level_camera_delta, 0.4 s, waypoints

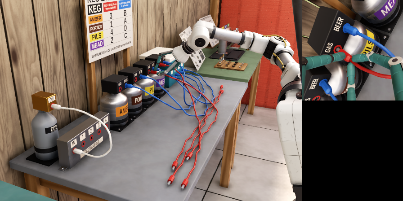R 39 458 1503, -62 68 39, 58 73 -37, 13, tips 0 -23 200, 9 0 195, -7 0 195. Base. Camera 643, 0 37 93, 100 0 0

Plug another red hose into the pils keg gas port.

R496498502502499503498t500501500i486497494m513497495 B500500500
